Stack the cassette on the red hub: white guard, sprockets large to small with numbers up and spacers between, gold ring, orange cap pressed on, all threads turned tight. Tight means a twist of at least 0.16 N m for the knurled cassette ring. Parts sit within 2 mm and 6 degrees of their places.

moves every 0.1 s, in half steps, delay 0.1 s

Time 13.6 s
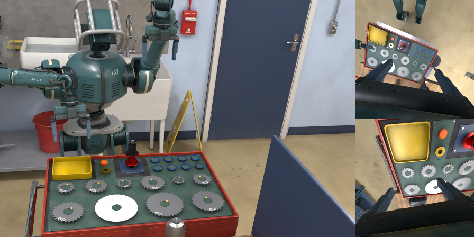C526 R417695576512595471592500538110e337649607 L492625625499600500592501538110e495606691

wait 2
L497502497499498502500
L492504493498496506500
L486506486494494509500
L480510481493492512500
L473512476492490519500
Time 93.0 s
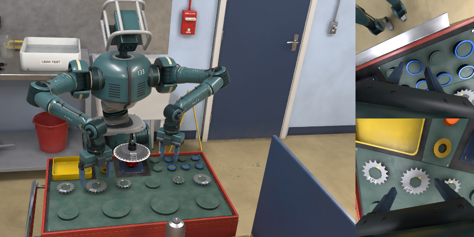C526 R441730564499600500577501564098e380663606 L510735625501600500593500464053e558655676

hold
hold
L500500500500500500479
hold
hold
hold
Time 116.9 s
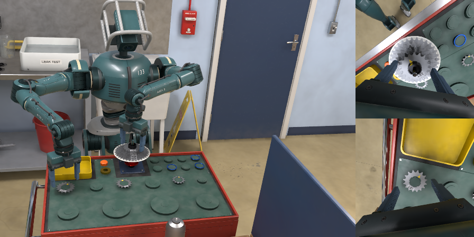C526 R413729558499600500578501563082e362664612 L472711607500600500586500449086e526646657

L539436501500490500500
L566442501500488500500e539470531
L589460504500488500500e554478537
L602480505500490500500e562492538
L606496504501490498500e562502538
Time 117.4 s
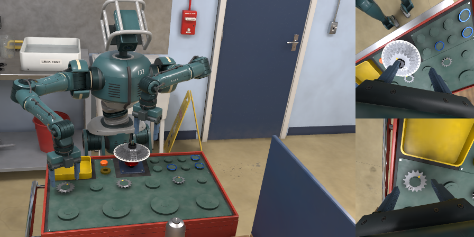C526 R413729558499600500578501563082e362664612 L490699607500600500591500458068e538641665

L602514503501490498500e557512534
L594530504500492500500e554520531
L574550504502494501500e543526522
L553566502501496498500
L528574501
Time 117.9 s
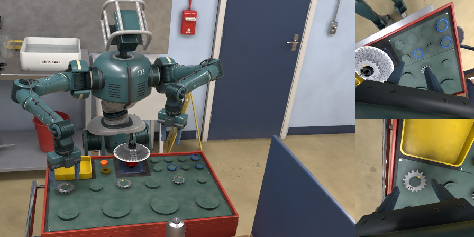C526 R413729558499600500578501563082e362664612 L512709609500600501593500464053e551646672

L513578499500498500500
L504580500
L502578501e502528490
L500566500
L498554499
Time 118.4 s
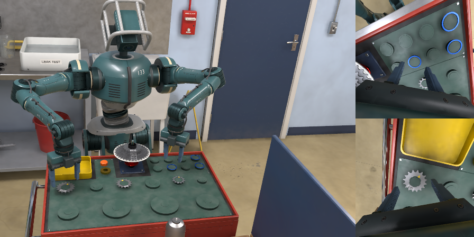C526 R413729558499600500578501563082e362664612 L514729609500600501593500464053e552655670

L500542500
L500526500
L500512500
hold
L500500500
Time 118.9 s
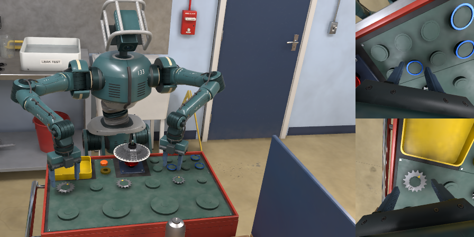C526 R413729558499600500578501563082e362664612 L514736609500600501593500464053e552659668

hold
L500500500500500500479
hold
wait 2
L500496500
L496484500
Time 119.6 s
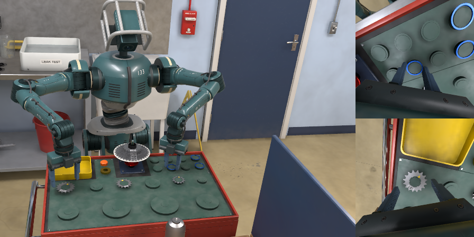C526 R413729558499600500578501563082e362664612 L514735609500600501593500464041e552658669

L492466499
L483440500
L472418499e485460500
L461404499e477450499
L455398499e469448496
